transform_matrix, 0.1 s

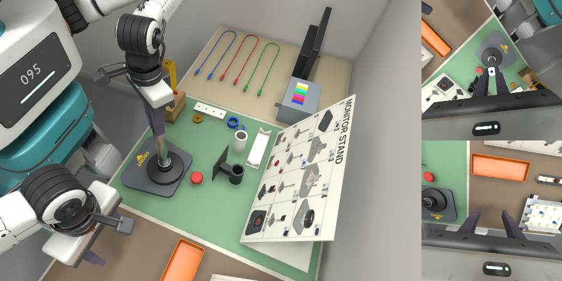R 380 -200 178, 0 0 -100, -8 -100 0, 62. L 362 80 234, 0 0 -100, -83 56 0, 18. Base. Camera 607 -271 770, -16 55 -82, 94 33 4
right matrix: 0.997 -0.076 0.005 0.380 -0.076 -0.997 0.000 -0.200 0.005 0.000 -1.000 0.178; gripper: 0.062
left matrix: -0.560 -0.829 -0.002 0.362 -0.829 0.560 -0.001 0.080 0.002 0.001 -1.000 0.234; gripper: 0.018
base: 0.000 0.000 0.000

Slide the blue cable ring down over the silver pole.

left matrix: -0.560 -0.828 -0.003 0.362 -0.828 0.560 -0.001 0.080 0.002 0.002 -1.000 0.238
